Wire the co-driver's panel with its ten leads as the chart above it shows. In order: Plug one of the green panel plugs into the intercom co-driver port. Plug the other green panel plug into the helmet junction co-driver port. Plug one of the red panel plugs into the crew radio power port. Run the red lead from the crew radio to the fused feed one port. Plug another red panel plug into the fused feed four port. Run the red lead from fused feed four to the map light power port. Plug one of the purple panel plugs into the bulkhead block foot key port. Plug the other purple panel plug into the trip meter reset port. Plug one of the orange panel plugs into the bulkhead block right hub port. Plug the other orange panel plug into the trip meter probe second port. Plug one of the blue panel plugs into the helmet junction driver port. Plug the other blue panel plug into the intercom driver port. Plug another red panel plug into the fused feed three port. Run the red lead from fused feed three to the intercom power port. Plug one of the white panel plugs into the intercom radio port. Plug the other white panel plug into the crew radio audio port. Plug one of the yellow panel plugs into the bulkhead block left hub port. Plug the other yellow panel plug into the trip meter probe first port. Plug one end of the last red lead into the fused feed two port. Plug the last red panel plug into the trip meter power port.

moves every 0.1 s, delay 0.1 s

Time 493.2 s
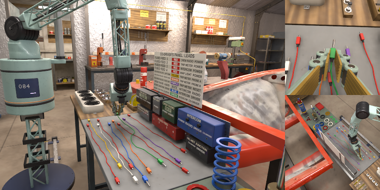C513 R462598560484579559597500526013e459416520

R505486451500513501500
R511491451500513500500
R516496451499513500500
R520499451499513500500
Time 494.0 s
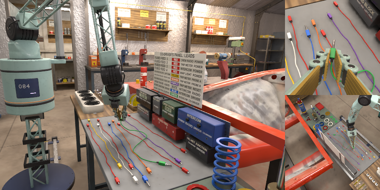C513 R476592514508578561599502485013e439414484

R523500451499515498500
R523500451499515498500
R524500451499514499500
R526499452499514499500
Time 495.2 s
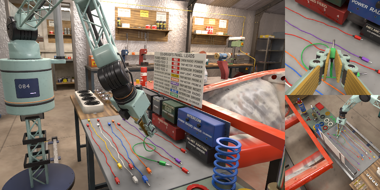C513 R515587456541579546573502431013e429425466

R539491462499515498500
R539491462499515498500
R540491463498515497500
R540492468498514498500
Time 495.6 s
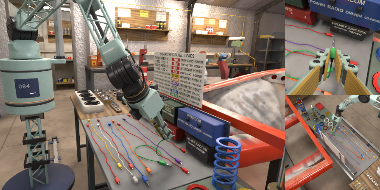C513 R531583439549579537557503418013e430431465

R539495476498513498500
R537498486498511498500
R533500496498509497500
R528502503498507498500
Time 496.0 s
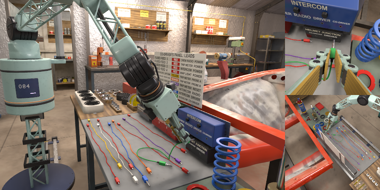C513 R546582432554579529545502411013e434437467

R521502507
R515501507
R509501505499501499500
R503500502
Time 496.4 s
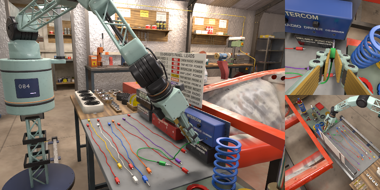C513 R553582434555579526542501409013e437439470

hold
hold
hold
hold
R501500501
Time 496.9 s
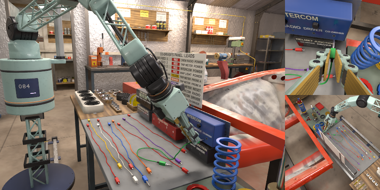C513 R553582434556579525541500409013e437438471

hold
hold
hold
R502500501
R503500502
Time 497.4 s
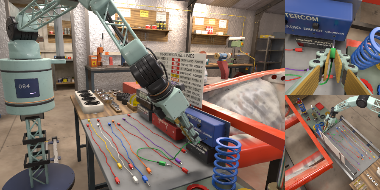C513 R553582434556579525541500409013e438438471

R505500503
R507500504
R511500506
R513500507
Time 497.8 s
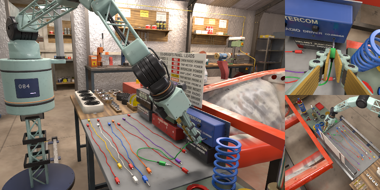C513 R555582436556579526542500409013e439440472

R516500507500500499500
R518500508
R516501507
R516500507
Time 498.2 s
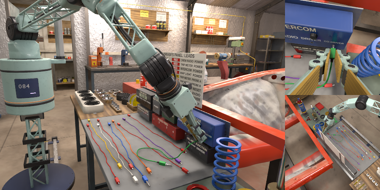C513 R561582438555580526542501409013e442443474

hold
R507500503
hold
hold
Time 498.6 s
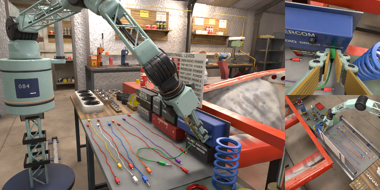C513 R562582439555580525541500409013e442443475

R504500502500500499510
R501500501500500498511
R501500501
R499501499501500499500
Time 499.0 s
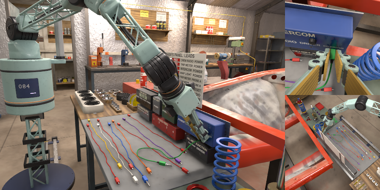C513 R563582440555579525542500409020e443442476

hold
hold
R498497499
R495493498
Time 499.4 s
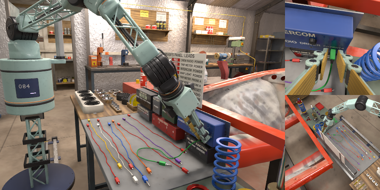C513 R563582439556579526542500409024e442443475

R489487496500501500500
R484484496500503500500
R475486497500506501500
R468490500500508501500
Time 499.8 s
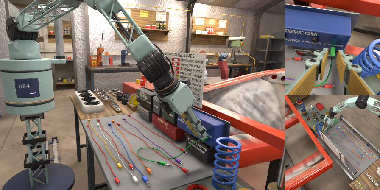C513 R558577438557578524539500408024e440435474

R462498505500511501500
R459506508501514501500
R462510510501514501500
R465511510500512502500
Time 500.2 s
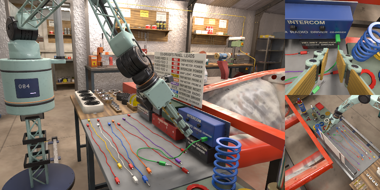C513 R541577439562578512520500402024e433416475

R467512510500511502500
R469512511501511502500
R470512510501511502500
R471512510501511502500
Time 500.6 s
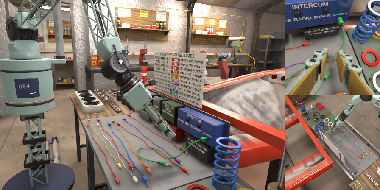C513 R526581443563578501502500400024e432410477

R475516507500512502500
R481519505500513502500
R489525503500513502500
R498529499500513501500
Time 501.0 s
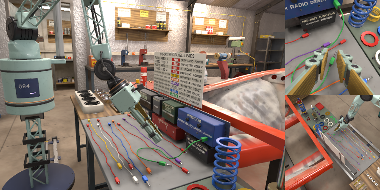C513 R516588446561578490483501401024e434412479

R507530496500512501500
R512527495499510501500
R511520496499508501500
R508512497499505500500
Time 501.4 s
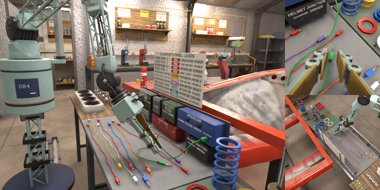C513 R518600444558579481468501405024e441422482

R505506499499503500500
hold
hold
hold
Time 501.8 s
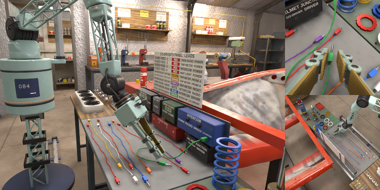C513 R520603444557579479464501407024e442423483

R500501499
R501505500499501500500
R501510501500503500500
R502516503500504500500
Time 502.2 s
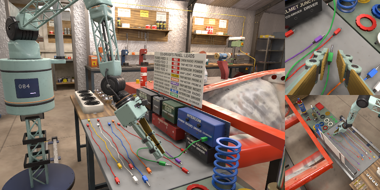C513 R520604444557579478463500407024e443425484

R502518502
R501515501499502500500
R500509500
R500505501
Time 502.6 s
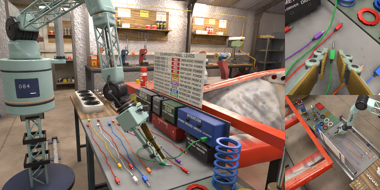C513 R521610444556579476460500408024e446430484

hold
hold
R500500500500500500476
hold
hold
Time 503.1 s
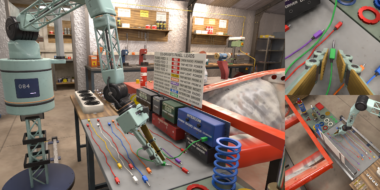C513 R521612445556579475460500409024e446431485

hold
hold
hold
hold
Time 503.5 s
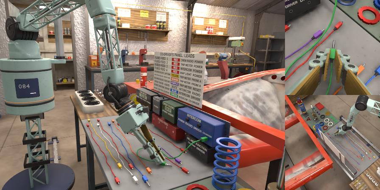C513 R521612445556579475460500409013e446431485

hold
R500497500
R499492500500499500500
R497484502500498500500
R493477503500496500500
R487469506501494500500
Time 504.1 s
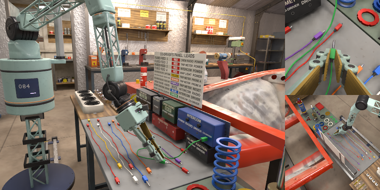C513 R520607445557579476461499408013e444425485

R481464508501493500500
R480466508501491500500
R485473506502488500500
R496485500502485501500
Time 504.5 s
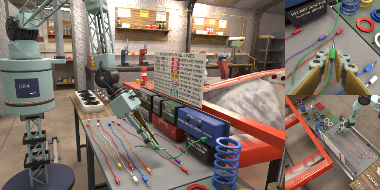C513 R513594448559578480470499405013e438414483

R506494494502484501500
R512495490502484500500
R513492489501484499500
R514488492501484499500
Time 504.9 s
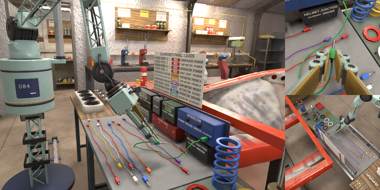C513 R515588446561579496494500400013e431411476

R516487497501484499500
R516492501500484499500
R520506505500485499500
R526521509501486499500
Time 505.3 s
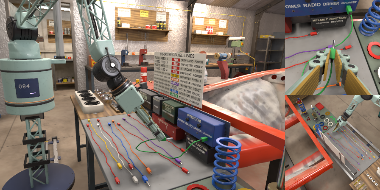C513 R521584445560579509515500401013e429412473

R529531512500487499500
R530533514500489498500
R530529514499492498500
R527522512499494498500
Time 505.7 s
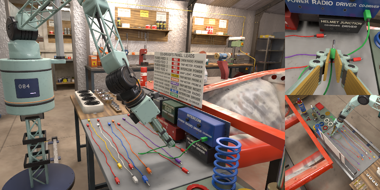C513 R534598451556580523537501407013e438433473

R522513510499496498500
R517509507
R512503505
R506501503500500499500
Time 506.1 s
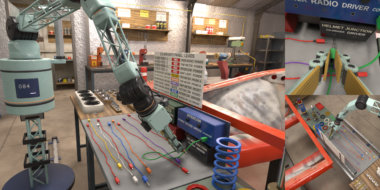C513 R542603454555579526542501409013e442440475

R503500501
R501500500
hold
hold
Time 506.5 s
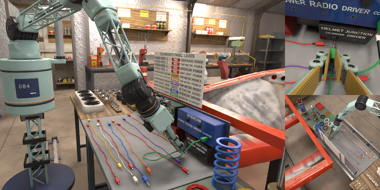C513 R544603455556579526542500409013e442441476

R501500501
R503500502
R506500502
R508500503
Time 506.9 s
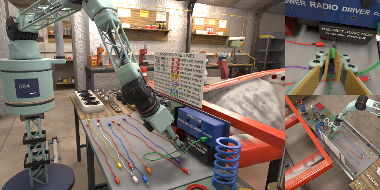C513 R545603456556579526542500409013e443441476

R510500505
R513500506
R516500507
R517500508
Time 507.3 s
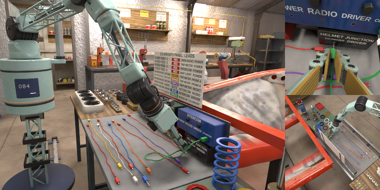C513 R549603458555579526542501409013e445443479

R515500507
R515500507
R510500504
R507500503
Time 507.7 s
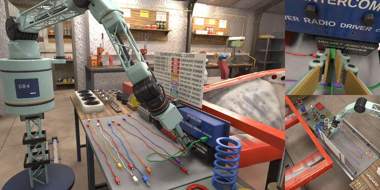C513 R553603459554580525542501409013e447444481

hold
hold
R504500501500500498510
R501500500500500498511
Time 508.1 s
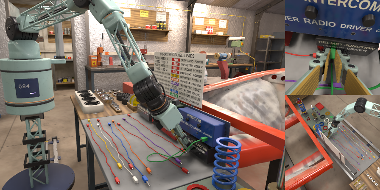C513 R553603459554580525542500409013e447444481

hold
R501500501
hold
hold
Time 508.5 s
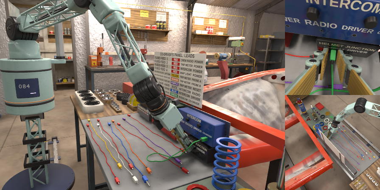C513 R554604460555579525542500409024e447444481

R496498498
R492495496
R485491493
R479488491501500500510
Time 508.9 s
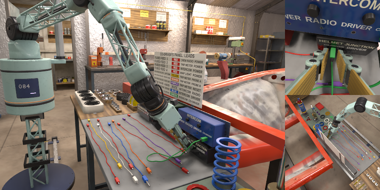C513 R552602459556579525541500409024e446442480

R477486491501502500500
R478484493501505500500
R485486500501509499500
R492491506501512498500
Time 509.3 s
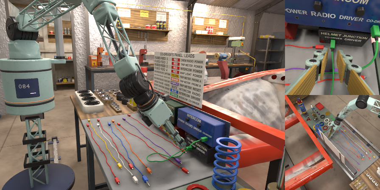C513 R541595455559578522536500407024e440430477

R499497512501514499500
R504500515501514499500
R507502516500514498500
R508504516500514498500
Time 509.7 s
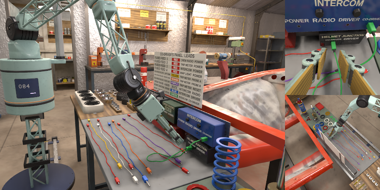C513 R542594460565575511516500401034e444425484

R507504516500514499500
R507503517499514498500
R507503517499514498500
R508505515499515498500
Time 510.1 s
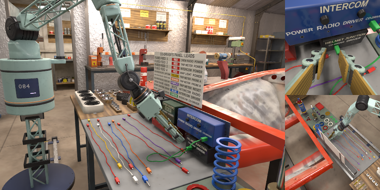C513 R544595466568574499497501400034e448424491

R509508512499516498500
R509510510498516498500
R508512507498515498500
R506512503498513498500
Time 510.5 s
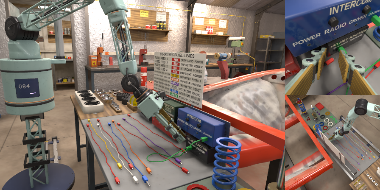C513 R548599472568571482473501404034e457428506

R505510500498510498500
R503507500498506499500
R501504499499503500500
hold
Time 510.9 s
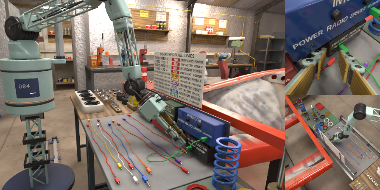C513 R549603473566570473462501408034e460431510

hold
R503503499499498500500
R503505500500495500500
R504509500500491500500
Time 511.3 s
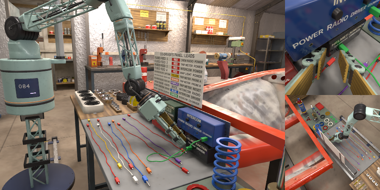C513 R550603473567569474463500407034e460433509

R504512500500488500500
R503515500500489500500
R501514501501492500500
R500512501
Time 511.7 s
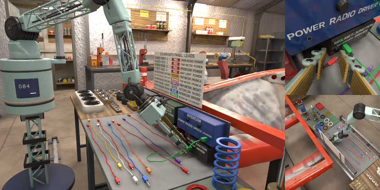C513 R551609473570570483477499403034e459438503

R500508500501498499500
R500504500501499499466
hold
hold
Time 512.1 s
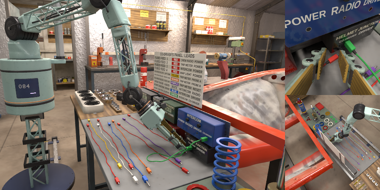C513 R551611473571569485479500402034e459440502

R500501501
hold
hold
hold
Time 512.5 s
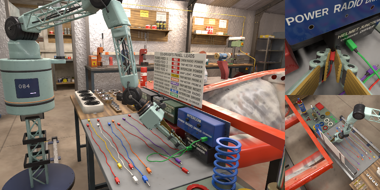C513 R550612474570569485479500402011e459440502

hold
R501500498
R499500498
R494499500
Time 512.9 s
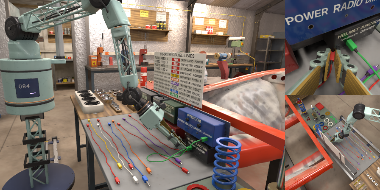C513 R550612474571569486480501402011e459440502

R488496501
R483492503
R481488505500498500500
R479483509500496501500
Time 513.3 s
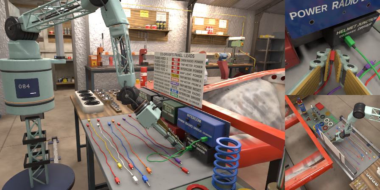C513 R544609474571569485479500402011e457436500

R477479513500493501500
R474476519501490501500
R473475525501487500500
R472474531501483500500
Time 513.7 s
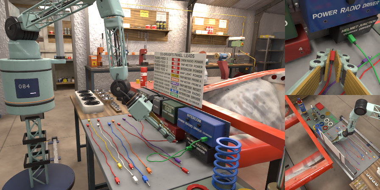C513 R534600481572569492490499401011e452424499

R471474535502481500500
R470474537503480501500
R471474537503479501500
R477478535503480501500
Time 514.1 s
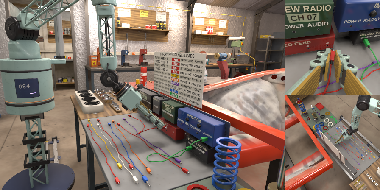C513 R523590494572569506511498401011e447414497

R486483532503482500500
R498489527502485500500
R507494521502488500500
R514499515501492500500
